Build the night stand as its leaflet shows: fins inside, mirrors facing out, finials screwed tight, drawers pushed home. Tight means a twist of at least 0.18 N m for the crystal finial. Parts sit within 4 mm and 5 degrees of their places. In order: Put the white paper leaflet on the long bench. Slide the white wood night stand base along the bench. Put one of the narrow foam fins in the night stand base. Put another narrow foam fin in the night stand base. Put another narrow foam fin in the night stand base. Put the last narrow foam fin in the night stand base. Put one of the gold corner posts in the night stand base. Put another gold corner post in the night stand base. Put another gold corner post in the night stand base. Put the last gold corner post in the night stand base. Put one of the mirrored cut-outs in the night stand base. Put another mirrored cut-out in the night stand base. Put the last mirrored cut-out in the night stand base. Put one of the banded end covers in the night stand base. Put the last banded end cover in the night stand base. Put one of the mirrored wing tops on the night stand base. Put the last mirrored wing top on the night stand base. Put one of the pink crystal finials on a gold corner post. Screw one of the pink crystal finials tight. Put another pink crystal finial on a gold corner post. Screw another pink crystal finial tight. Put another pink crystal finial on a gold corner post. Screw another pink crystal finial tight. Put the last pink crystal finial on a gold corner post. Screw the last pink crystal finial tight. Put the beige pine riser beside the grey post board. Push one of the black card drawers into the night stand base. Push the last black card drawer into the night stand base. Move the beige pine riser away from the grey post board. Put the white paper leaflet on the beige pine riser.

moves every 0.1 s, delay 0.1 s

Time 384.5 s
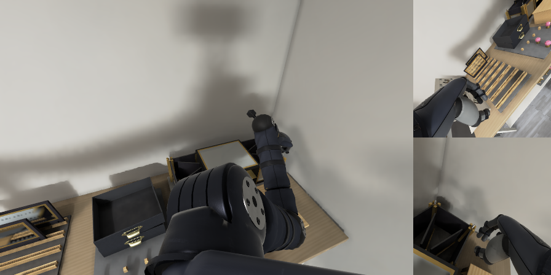C537 R572632399504599512593492535017t515531624i524563626m507563625r490540567l478539559e550620311 L344622220496600501508501400017t515469624i524437625m507437625r490460566l478461559e408567149 E419537

B500500513
B500500529
R498500500 L500500498 B500500544
L499500497 B500500556
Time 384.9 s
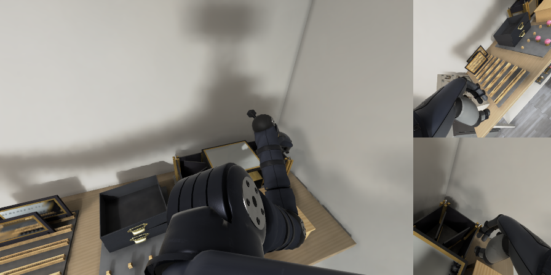C537 R572632399503599512593493535017t515531624i524563626m507563625r490540567l478539559e550620310 L344622220496600500508501400017t515469624i524437625m507437625r490460566l478461559e408567149 E419537

R498499499 L499500497 B500500564
L500500498 B500500570
B500500573
R500500500 B500500573
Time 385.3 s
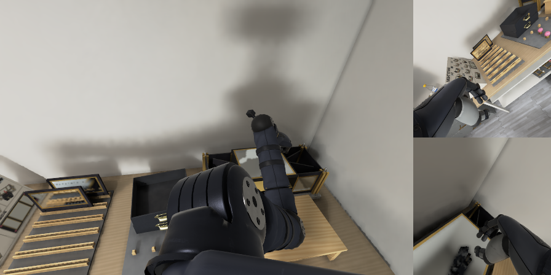C537 R571632399504599512593492535017t515531624i524563626m507563625r490540567l478539559e550620311 L344622219496600501508501400017t515469624i524437625m507437625r490460566l478461559e408567149 E419537

B500500569
B500500561
B500500551
B500500538
